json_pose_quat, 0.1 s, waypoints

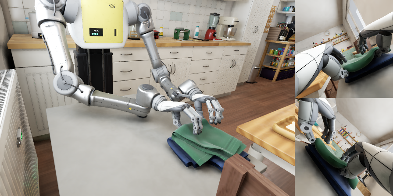R 734 106 58, 72 7 -70, 63 36 69, 31, tips 15 30 134, 26 75 136, 7 79 136, -11 78 133. L 711 221 56, 68 -29 -67, -69 3 -72, 30, tips 15 -32 134, 25 -77 136, 7 -79 136, -11 -80 133. Base. Camera 1077 -316 414, -76 50 -41, 52 85 7
{"right": {"position": [0.734, 0.106, 0.058], "rotation": [0.302, 0.508, 0.768, 0.247], "gripper": 0.031, "thumb": [0.015, 0.030, 0.134], "index": [0.026, 0.075, 0.136], "middle": [0.007, 0.079, 0.136], "ring": [-0.011, 0.078, 0.133]}, "left": {"position": [0.711, 0.221, 0.056], "rotation": [0.178, -0.594, 0.694, -0.365], "gripper": 0.030, "thumb": [0.015, -0.032, 0.134], "index": [0.025, -0.077, 0.136], "middle": [0.007, -0.079, 0.136], "ring": [-0.011, -0.080, 0.133]}, "base": [0.000, 0.000, 0.000]}

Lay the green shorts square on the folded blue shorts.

{"right": {"position": [0.734, 0.106, 0.059], "rotation": [0.304, 0.508, 0.768, 0.246], "gripper": 0.060, "thumb": [0.012, 0.009, 0.133], "index": [0.024, 0.087, 0.135], "middle": [0.006, 0.088, 0.136], "ring": [-0.011, 0.084, 0.132]}, "left": {"position": [0.711, 0.221, 0.057], "rotation": [0.178, -0.595, 0.694, -0.364], "gripper": 0.061, "thumb": [0.012, -0.010, 0.133], "index": [0.025, -0.089, 0.136], "middle": [0.006, -0.088, 0.135], "ring": [-0.011, -0.089, 0.132]}, "base": [0.001, 0.000, -0.001]}
